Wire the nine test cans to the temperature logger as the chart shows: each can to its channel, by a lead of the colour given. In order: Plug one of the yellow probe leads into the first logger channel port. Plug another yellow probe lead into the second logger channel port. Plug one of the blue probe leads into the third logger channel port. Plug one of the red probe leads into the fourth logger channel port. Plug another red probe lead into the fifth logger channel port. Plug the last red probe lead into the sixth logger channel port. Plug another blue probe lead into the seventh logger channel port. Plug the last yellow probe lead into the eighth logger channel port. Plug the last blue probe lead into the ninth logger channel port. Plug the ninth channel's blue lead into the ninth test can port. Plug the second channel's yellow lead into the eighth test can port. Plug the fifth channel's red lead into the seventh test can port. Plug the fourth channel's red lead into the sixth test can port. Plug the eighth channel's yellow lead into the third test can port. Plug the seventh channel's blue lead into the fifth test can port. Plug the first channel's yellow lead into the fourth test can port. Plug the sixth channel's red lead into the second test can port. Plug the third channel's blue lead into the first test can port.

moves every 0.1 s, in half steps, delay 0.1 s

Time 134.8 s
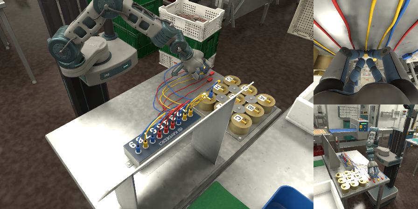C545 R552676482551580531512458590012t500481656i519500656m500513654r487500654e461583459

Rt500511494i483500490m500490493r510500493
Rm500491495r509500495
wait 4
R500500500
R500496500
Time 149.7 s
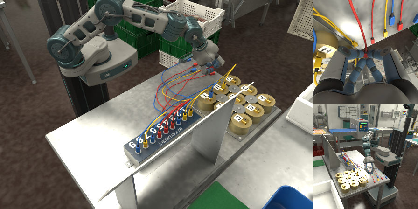C545 R562657471550582527556445562011t500481656i518500656m500511652r489500652e460584457

R492460501536594518500t500512494i481500490m500491495r509500495e470474529
R490462503536594516500e472480529
R490464503537596512500
R489466505539596509500
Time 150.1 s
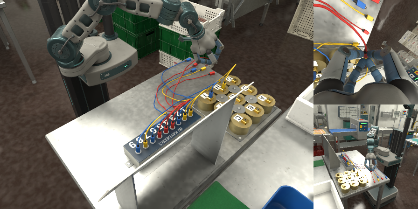C545 R560649471553584514585447495009t500481656i518500656m500510652r490500652e454578463

R489466511540594505500
R488466513540594503500
R492466515540594499500
R496468514539594496500e494498532
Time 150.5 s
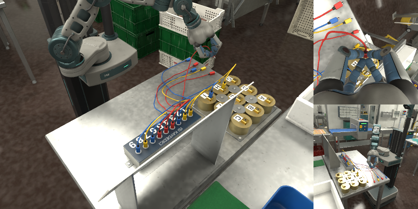C545 R557642473555583500558461429009t500481656i518500656m500510652r490500652e450574468

R505474511539594492500e509498527
R517482506540594489500
R528494501540594485500
R530504498541594481500
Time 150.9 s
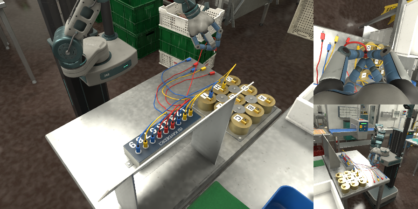C545 R560637474556582486495486401009t500481656i518500656m500510652r490500652e454575473

R533510494541592475500
R535516492541590473500
R537522490540588470500
R540526489538586468500e549550528
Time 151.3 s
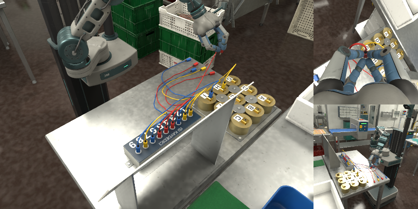C545 R566639472556578473435521427009t500481656i518500656m500510652r490500652e463581478

R538532486532572469500
R534536486523552476500
R524538485512528485500
R515538490505510495500
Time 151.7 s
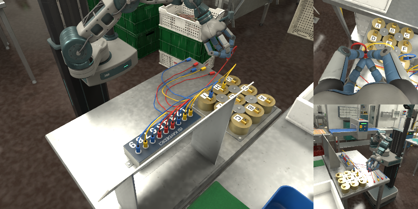C545 R574646469555575463417546469009t500481656i518500656m500510652r490500652e472590482

R505522493
R502508498t500507497i488499494m500498499r502500499
Rt500503499i494499497m500504502r496500502
Ri494499497
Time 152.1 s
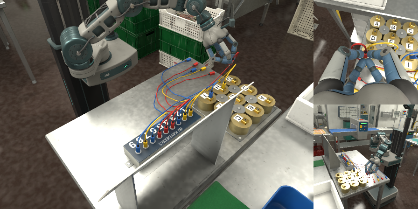C545 R575650468555574462417548472010t500481656i518500656m500510652r489500652e473592481

R500500498i493499497m500502501r498500501
R508506487i493499496
R515512472i492499497
R523520458i492499497
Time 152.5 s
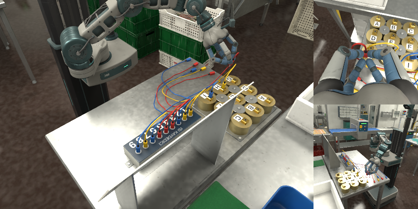C545 R576651466555574462417547472013t500480656i519500656m500513653r487500653e474593480

R528528453500498500500i493499497
R523532460i492498496
R513532475t500505498i491498496m500499499r501500499
R505524491t500504498i492498496m500500499r500500499
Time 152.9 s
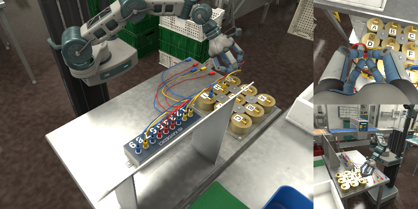C545 R581657458555575462417547471013t500480656i519500656m500513653r487500653e477596476

R500516496i493498496m500501500
R500512498i493498496m500501500r500500501
R500508500t500505498i492500496m500500501
R500506500
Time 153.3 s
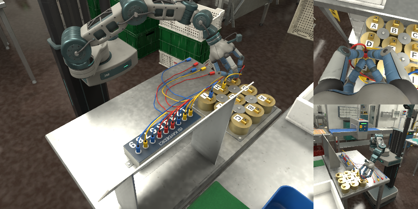C545 R582660457556574463417547471014t500480656i519500656m500513653r487500653e478597476

R498506502502500502500
R496504504505500509500t500506498i490500496m500497499r503500499
R496502504510500517500t500508497i487500494m500495497r505500497
R498502504514500522500t500510496i485500493m500493496r507500496
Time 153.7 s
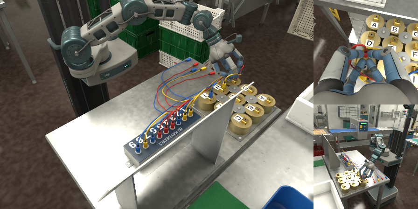C545 R581660457553577464415545472013t500481656i519500656m500512653r488500653e479597475

R498504504515500524500t500511495i483500491m500492495r508500495
R498506502517500524500t500513494i481500490m500491495r509500495
R498508500515500524500i480500489m500490494r510500494
R498508500510498517500
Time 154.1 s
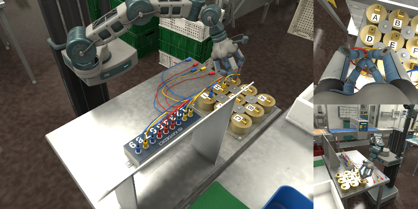C545 R580660458540588473409534476009t500481656i518500656m500510652r490500652e486596472

Rm500491495
R498508502
hold
Rt500516492i476500487m500487492r513500492
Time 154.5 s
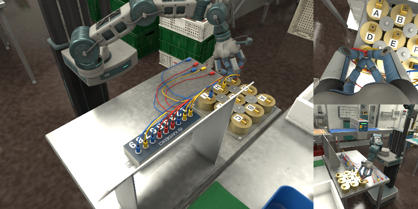C545 R580660458536590476408531477009t500481656i518500656m500510652r490500652e487596471

R498512500t500522487i468500479m500479485r521500485
R498514500i467500478m500478484r522500484
R500518500
R500522500t500522487
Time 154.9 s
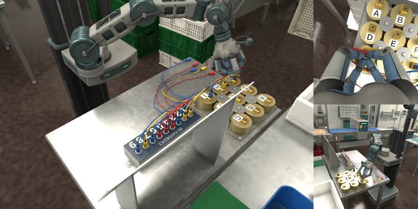C545 R580661458537590476408531477007t500482656i517500655m500509651r491500651e487596471

R498524502
R498524502
hold
hold
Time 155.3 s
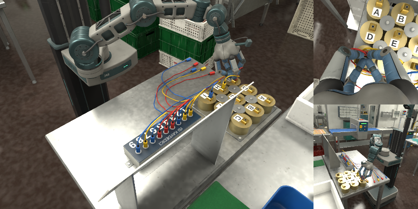C545 R580662458537590476408531477007t500482655i517500655m500509651r491500651e487597471

R500512500t500519489i470500481m500481487r519500487
R500508500t500509495i484500491m500494496r506500496
R500506500t500497501i501500500m500510504r490500504
Rt500493502i508500502m500516506r484500506
Rt500493502i508500502
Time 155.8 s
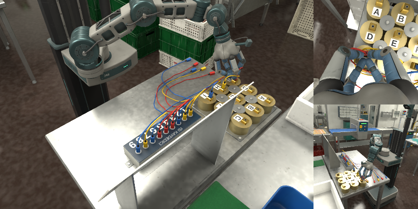C545 R580662458536590476408531477014t500480656i519500656m500513653r487500653e487596471

R502502500t500494502i508500502
Rt500496501
Ri504500501
R500498500
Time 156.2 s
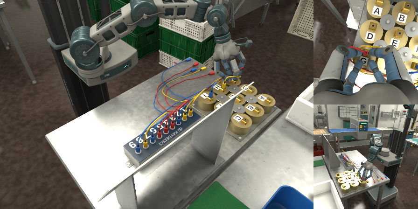C545 R580662458535590476408530477031t500474658i526500658m500525657r475500657e487597471

R500494500
R500484500
R500472500i499500500
R500456502i498500500
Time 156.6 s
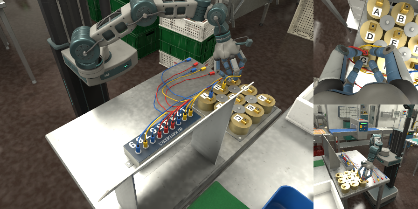C545 R580660458535590476408530477032t500473658i528500658m500525657r475500657e487595471

R495446505498494502500t500501500
R491446505491466507500
R488454503482436512500
R483458504476414513500t500501500i499500500e463472486
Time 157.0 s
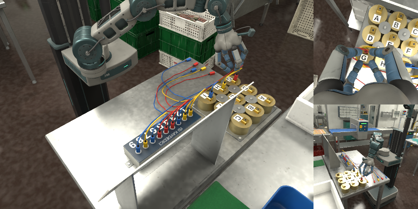C545 R579649459536591478412526460031t500474658i526500658m500525657r475500657e485588471

R481462510472404513500
R480468516469400510500
R482474518469400508500
R483482522469400506500
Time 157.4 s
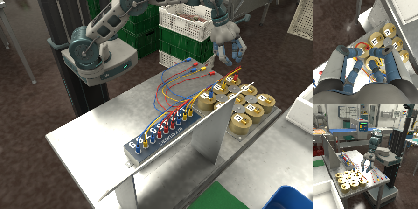C545 R575642462541590486458505409031t500475658i525500658m500525657r475500657e476582468

R483488522467400506500
R485494524466400502500e471494491
R489500527464400500500
R489504527464400498500
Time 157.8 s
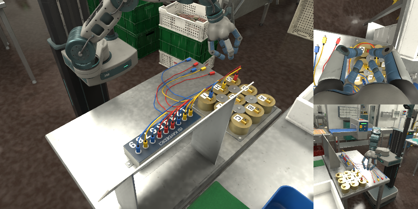C545 R572640467545589495530480407031t500475658i525500658m500525657r475500657e470580466

R491512529462402496500
R493516529461402491500
R492518531461402489500
R494524532459404487500
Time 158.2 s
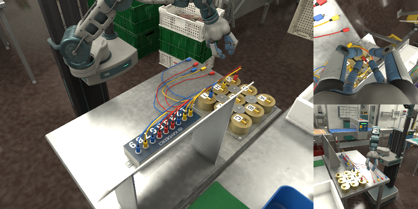C545 R570642473550587504580457458031t500475658i525500658m500525657r475500657e466579465

R495528530457404485500e488508497
R493532527458406483500e490514497
R493536525456406481500e494514497
R491542525456406479500e490514497
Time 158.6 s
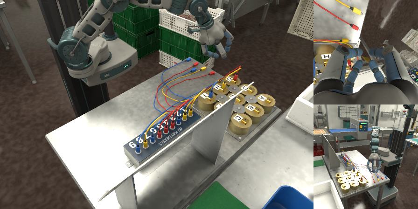C545 R569648480553584514578446532031t500475658i525500658m500525657r475500657e464581464

R491548523456410477500
R492548515462424477500
R492548513472442483500
R495546507483468490500
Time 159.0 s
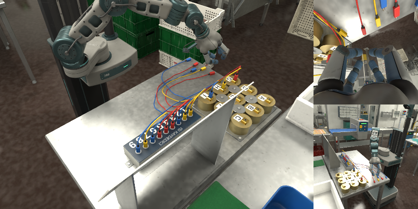C545 R568658484555581522534455583031t500475658i525500658m500525657r475500657e464584464

R498542504
R500526500
R500510500
hold
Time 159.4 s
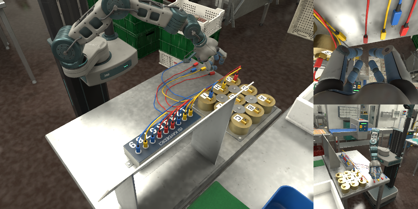C545 R567665485555580523524458587031t500475658i525500658m500525657r475500657e465586464

hold
R496516498502502500500
R494532497502504500500
R492540497
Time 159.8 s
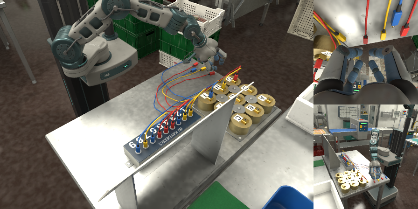C545 R567668485555580523525457587031t500475658i525500658m500525657r475500657e465587464

R492536497500502500500
R494530499
R496524500
R498516500
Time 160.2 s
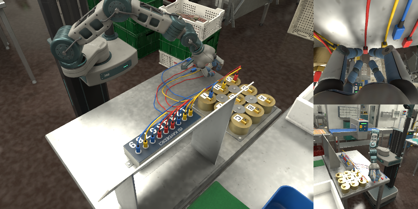C545 R566675485556580523527457586031t500475658i525500658m500525657r475500657e466589464

R500510500t500507500i493500500m500494500r506500500
R500510500500500500500t500512500i488500500m500488500r512500500
Rt500508500i492500500m500491500r509500500
Rt500502497i494500496m500495496r505500496
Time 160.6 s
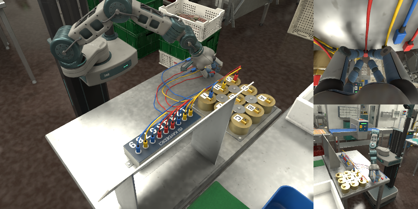C545 R566676485556580523526457586017t500481659i519500659m500518658r482500658e466589464

Rt500507493i486500490m500491492r510500492
Rt500512491i480500486m500486489r515500489
Ri481500488r512500492
Rt500511495i482500490m500492495r508500495
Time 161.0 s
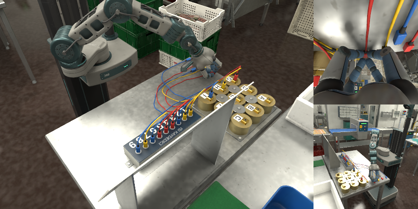C545 R566676485556580523526457586009t500482655i518500656m500510651r490500652e467590464

R500502500t500510495
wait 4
R500500500
R500496500
R500488500t500508496i485500492m500495497r505500497
R500476500t500504498i492500496m500502501r498500500
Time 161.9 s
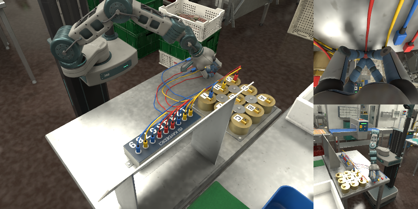C545 R566676485556580522526457586009t500481655i518500656m500510651r490500652e466589464

R500458500t500503499i494500497m500504502r496500501
R498442500502504500500e478482501
R494428497511524505500r499500501
R491422493523548511500
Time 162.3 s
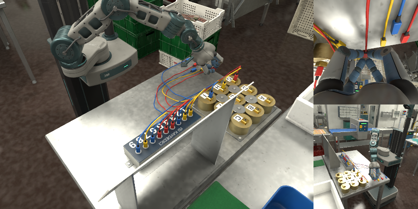C545 R565666485556580522529456585014t500480656i519500656m500513653r487500653e462585465

R487422486535570514500t500505498i492499497m500499500r501500500
R482424480545586515500t500506497i490499495m500497498r503500498
R475430473549596514500t500508496i488499494m500494497r505500497
R471438468549598512500t500509496i486499493m500493497r507500497
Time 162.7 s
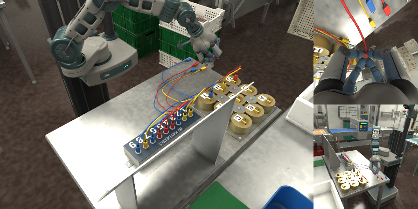C545 R562650481558580513570443543013t500481656i519500656m500512652r488500652e454577466

R468448462547596508500t500510495i484499491m500492496r508500496e459480509
R467454454548596506500t500511495i482499490m500491495r509500495e459486507
R468464448550598502500i482499490
R472476444551598498500i482499491
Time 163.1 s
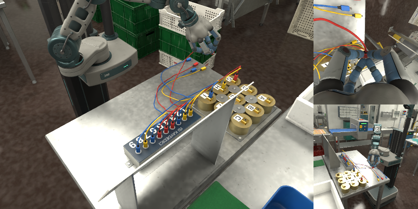C545 R555639472558581500576445467010t500481656i518500656m500510652r490500652e445573468

R479486441549596494500i482499490
R481490439547596491500
R487498442550596488500
R493504443550596484500
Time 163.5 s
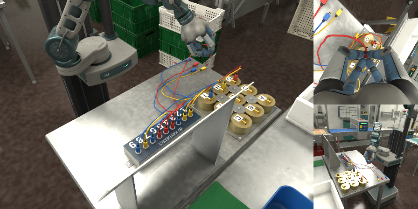C545 R550636459558580488528466410010t500481656i518500656m500510652r490500651e441571467

R497506443548596481500
R503510444547594479500
R508512445547594473500
R513516443548594469500
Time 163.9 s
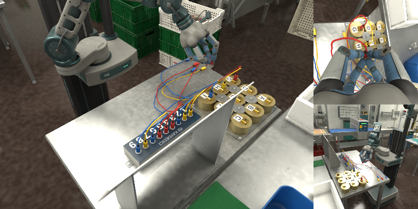C545 R550638447557578476459502409010t500481656i518500656m500510652r490500651e443573467

R517520442548592467500
R525524441544588467500
R525530439533568474500i482499490
R525536442520542480500i482499490
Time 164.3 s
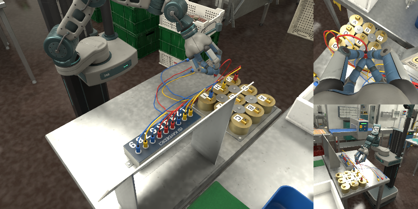C545 R554642434555575465418540458010t500481656i518500656m500510652r490500651e451578465

R517538456509520489500i482499490
R509536475i482499490
R503522490t500512494i481500490r509500495
Rt500508497i487500494m500497499r502500499
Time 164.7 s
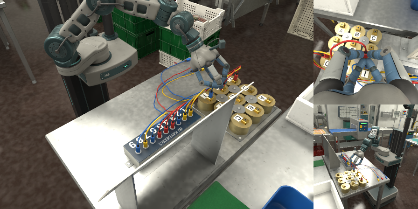C545 R558650426555574462417548472009t500481656i518500656m500510652r490500651e454582462

R498502498500500500500t500506498i490500495m500499500r501500500
Rt500504499i493500497m500503502r497500502
Ri492500497m500501501r499500501
Rt500505498
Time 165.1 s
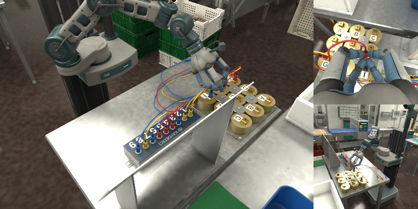C545 R558650426555574462417548472013t500480656i519500656m500512653r488500653e454582462

hold
R500500498
R508506487e507514495
R515512474
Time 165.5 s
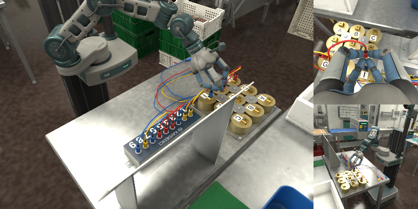C545 R558650425555574462417548472013t500480657i519500657m500513654r488500653e455583462

R523520458498500500500t500507498i490500496m500498499r502500500
R530526453t500506498i491500496m500499499r501500500
R525532461498500500500t500507497i489500495m500498499r502500499
R515534474m500497499r502500499
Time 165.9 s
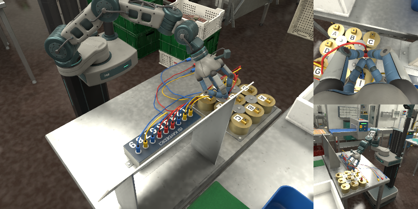C545 R563655417555574461416547472012t500481657i519500657m500512653r488500653e461588457

R506526487i490500496m500499500r501500500
R503518494
R500512498
R498510500
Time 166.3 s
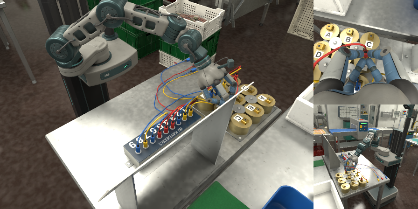C545 R564660414555574461416547472012t500481657i519500657m500512654r488500654e463590456

R498510500t500507497i487500494m500496498r504500498
Rt500509496i485500493m500494497r506500497
R498506502505500509500t500510495i483500491m500492495r508500495
R493506505510500517500t500512495i481500490m500491495r509500495
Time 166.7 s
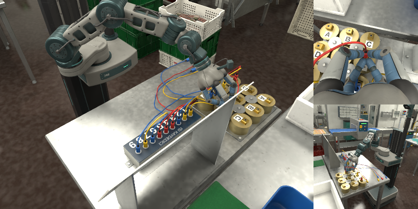C545 R564660414555574461416547472010t500481657i519500657m500511653r490500653e463590456

R496508504516500522500t500513494i479500489m500489494r511500494
R496508504517500526500t500514493i478500488m500489493r511500493
R496510502519500528500
R498510502517500526500
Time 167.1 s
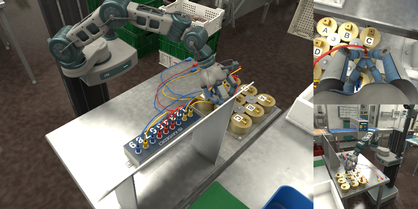C545 R563660415543585469410537476009t500482656i518500657m500510653r491500653e469590453

R498510502512500518500
hold
hold
R498514502
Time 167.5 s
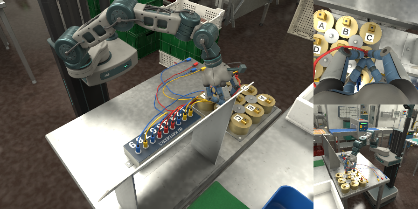C545 R563660415535590474407530479008t500482656i518500657m500510652r491500652e472590451

R498516502t500520489i469500480m500480487r519500487
R496520502t500522487i465500476m500477483r523500483
R496524502t500523487m500476483r524500483
R498524502i465500476
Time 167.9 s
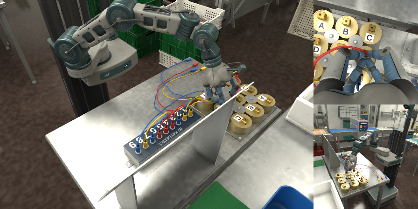C545 R563661415536590474407531479007t500483656i518500656m500509652r491500652e472591451

R498522500t500522487r523500483
R498520500
hold
hold
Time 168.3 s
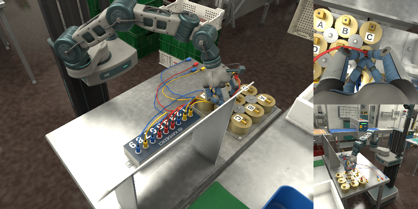C545 R563662415536590474407531479007t500483656i518500656m500509652r492500652e472591451

R498514500t500520489i468500479m500480486r520500486
R498510500t500509495i482500490m500493495r506500495
R498508500t500497500i500500499m500510503r490500503
Rt500492502i507500501m500516505r484500505
R500506500t500492502i507500501r483500506
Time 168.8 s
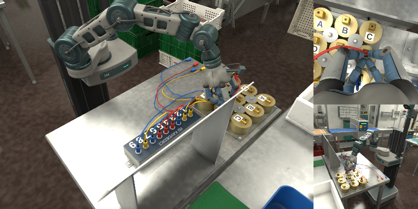C545 R563662416535590475407530479018t500479656i521500657m500516654r484500654e472591451

Rt500494502i507500501r486500504
R500498500i503500501r490500503
Rt500499500i501500500
R500496500i499500500
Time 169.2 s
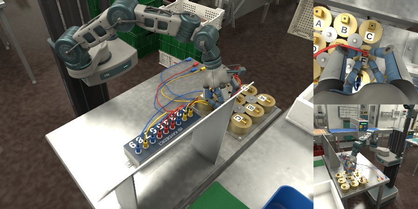C545 R563663415534591475407529479032t500473658i526500658m500525657r470500659e472591451

R500494500r499500500
R500484500t500501500r501500500
R500472502r503500499
R499456506r504500499
